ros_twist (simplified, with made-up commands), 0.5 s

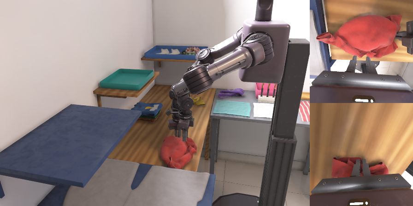R 461 -17 795, 0 0 -100, -91 -42 0, 6. L 382 161 911, 0 -7 -100, 0 -100 7, 28. Base. Camera 161 1365 1624, 28 -88 -39, -96 -29 -3

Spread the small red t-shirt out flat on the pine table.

right_twist: {linear: {x: 0.004, y: 0.001, z: -0.002}, angular: {x: 0.00, y: 0.01, z: 0.00}}
right_gripper: {position: 0.007}
left_twist: {linear: {x: 0.000, y: 0.000, z: 0.000}, angular: {x: 0.00, y: 0.00, z: 0.00}}
left_gripper: {position: 0.028}
cmd_vel: {linear: {x: 0.000, y: 0.000}, angular: {z: 0.000}}
